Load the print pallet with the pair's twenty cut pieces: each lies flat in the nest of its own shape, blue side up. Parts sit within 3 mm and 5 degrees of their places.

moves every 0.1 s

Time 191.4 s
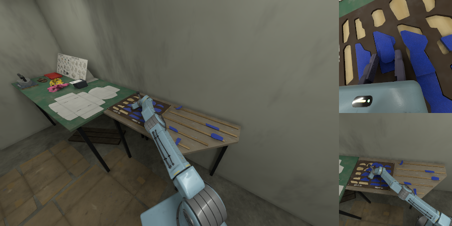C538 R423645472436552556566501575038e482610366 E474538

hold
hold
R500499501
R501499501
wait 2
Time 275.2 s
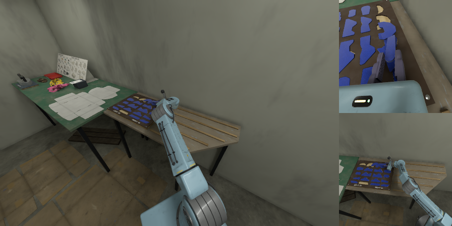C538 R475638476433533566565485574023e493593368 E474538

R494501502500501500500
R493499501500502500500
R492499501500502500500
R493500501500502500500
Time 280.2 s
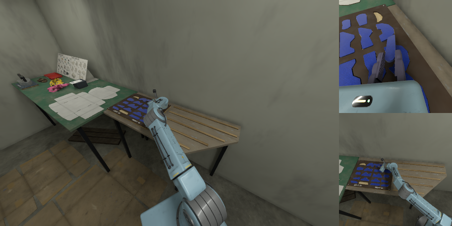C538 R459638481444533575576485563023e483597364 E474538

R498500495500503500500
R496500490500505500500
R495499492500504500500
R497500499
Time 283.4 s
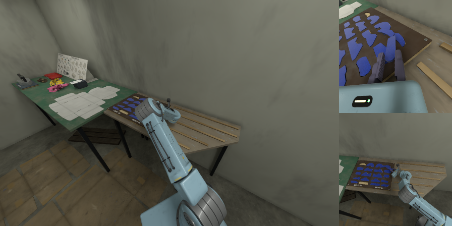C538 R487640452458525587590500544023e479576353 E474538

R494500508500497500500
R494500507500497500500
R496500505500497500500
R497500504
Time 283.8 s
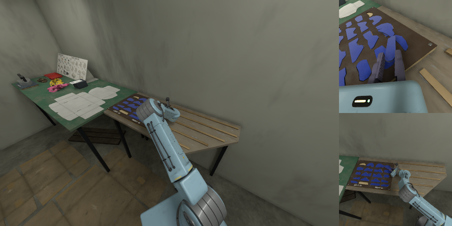C538 R485640455454525585588500548023e480577354 E474538

R499500502500499500500
hold
hold
R495500500500504500500
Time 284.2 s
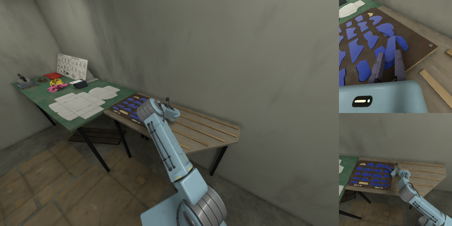C538 R485640456454525585588500548023e480578355 E474538

R491500501500508500500
R489500503500507500500
R491500506500504500500
R494500506500500500500
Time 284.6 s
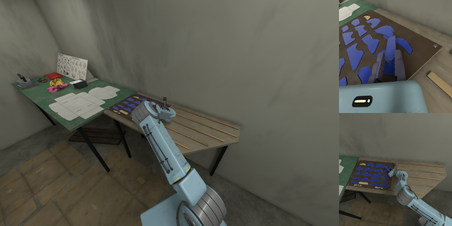C538 R480640457461525589591500540023e475579352 E474538

R498500504500498500500
R500500503500498500500
hold
hold
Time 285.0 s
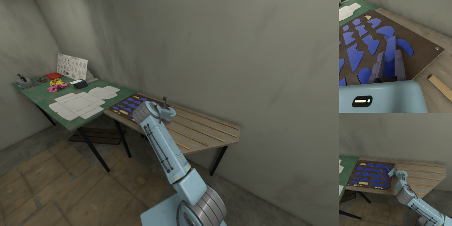C538 R480640458459525588591500542023e476580353 E474538

hold
R497500501500502500500
R494500502500504500500
R493500505500500500500
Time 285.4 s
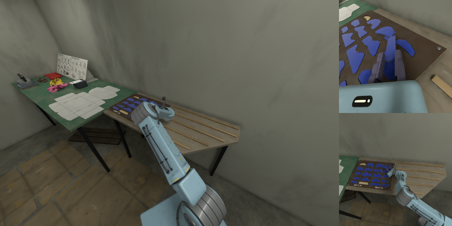C538 R478640459461525589592500540023e474580352 E474538

R495500508500496500500
R498500509500495500500
R498500505500495500500
R500500502
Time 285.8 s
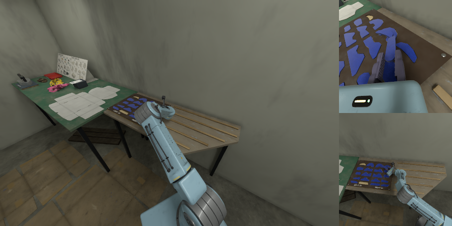C538 R477640462456525586589500546023e477582354 E474538

hold
hold
hold
R499499503500498500500
R498499505501496500500
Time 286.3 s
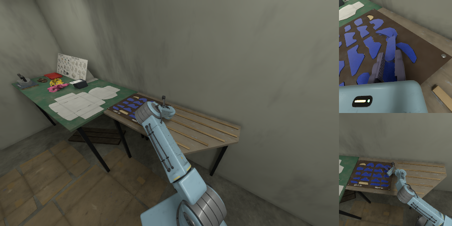C538 R477640463454525586588500547023e478582355 E474538

R497500506500495500500
R495501507500494500500
R495500507500494500500
R495500507500495500500
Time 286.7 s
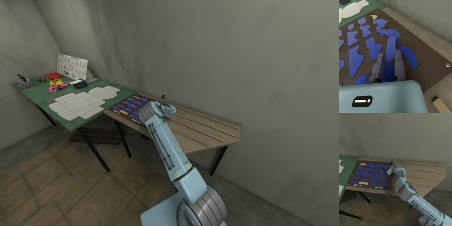C538 R475640465448525582584499554023e481584358 E474538

R496499505500497501500
R497500503500498500500
R498500502
hold
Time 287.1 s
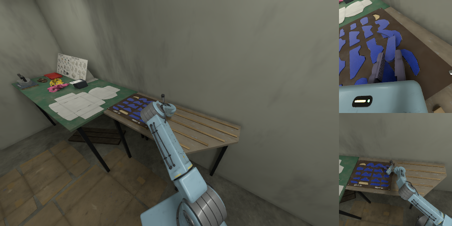C538 R474640467445525580582499557023e482585360 E474538

hold
hold
R500500503500496501500
R500500506500492501500
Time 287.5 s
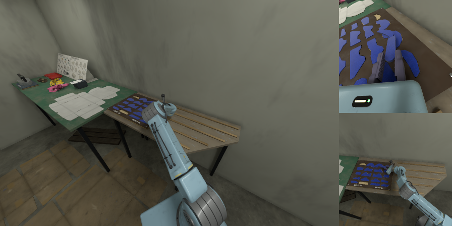C538 R474640468442524578580500560023e483586361 E474538

R498501506500493500500
R493500504500496500500
R492499502
R495499502
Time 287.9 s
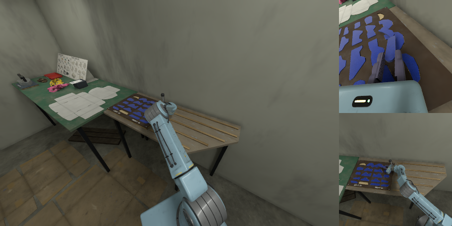C538 R471640470438524574577500564023e486588363 E474538

R497500501500501500500
hold
hold
hold
R498500501
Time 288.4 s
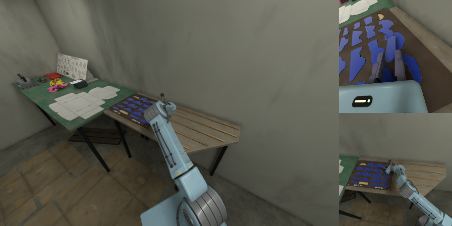C538 R471640470438524575577500564023e485588363 E474538

R496500502
R493500502500501500500
R491500501500502500500
R491500501500503500500
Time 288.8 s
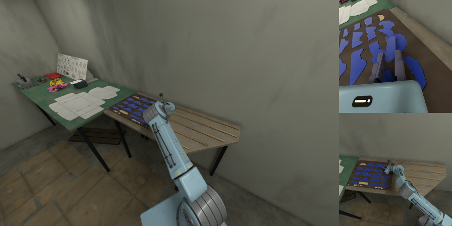C538 R468640471439524576578500563023e484589362 E474538

R494500501500503500500
hold
hold
hold
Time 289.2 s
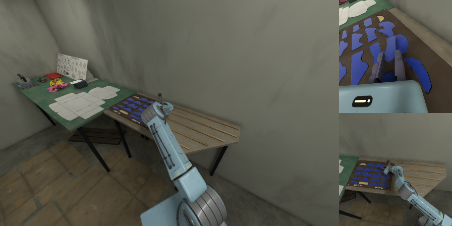C538 R466640471441524577580500560023e482589361 E474538

R498500501
R495500501500501500500
R492500502500503500500
R491500502500503500500
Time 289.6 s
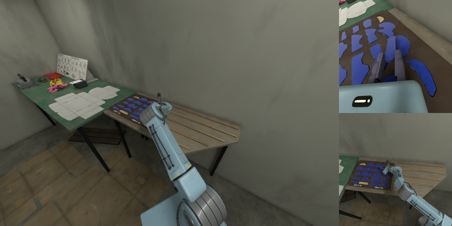C538 R464640471443524579581500558023e480590360 E474538

R492500501500503500500
R494499501
R497500501500501500500
R499500500
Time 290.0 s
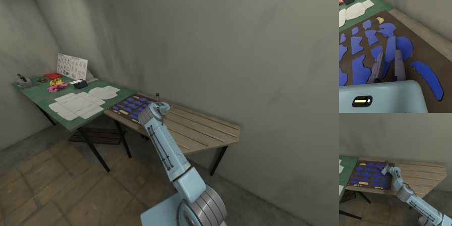C538 R462640472445524580583500556023e478591359 E474538

hold
hold
R498500501500501500500
R495499501500502500500
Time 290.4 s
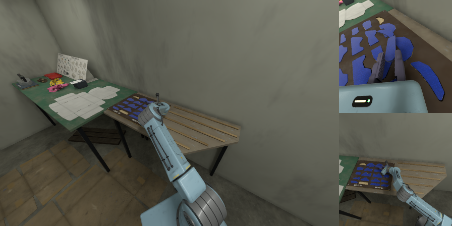C538 R461640472446524581583500556023e478591359 E474538

R492500501500503500500
R491500502500503500500
R493500502
R495500502500502499500
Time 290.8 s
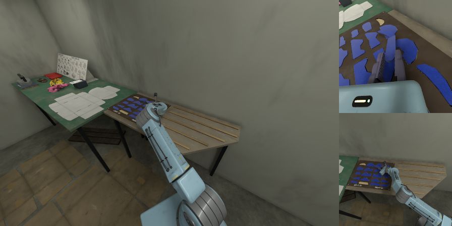C538 R458640472449524582585500553023e475592358 E474538

hold
hold
hold
hold
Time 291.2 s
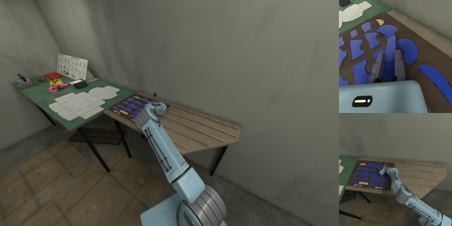C538 R458640473450525583585499552023e475592357 E474538

hold
R500501502500497500500
R500501504500495500500
R497501504
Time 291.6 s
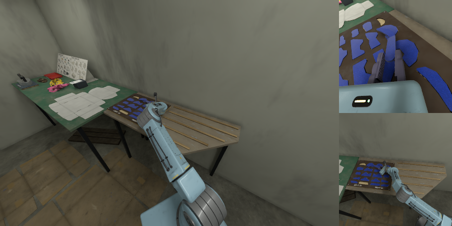C538 R458640474446524581583499555023e476593359 E474538

R492500503
R491500502500501500500
R494500502500502500500
hold
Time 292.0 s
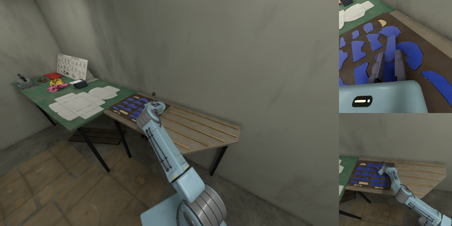C538 R454640475448524582584499554023e476594359 E474538

hold
hold
hold
R501497500
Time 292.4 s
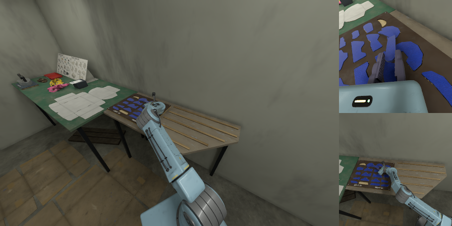C538 R455640475448524582584499554023e475594359 E474538

R502494499
R504495500499497500500
R505498501499494500500
R508500501499491500500
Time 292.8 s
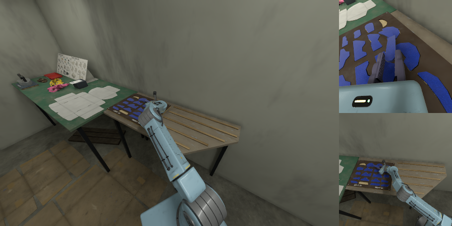C538 R456638475443525578581500559023e478593360 E474538

R508501500500489500500
R509500501500490500500
R506501500500493500500
R502503500
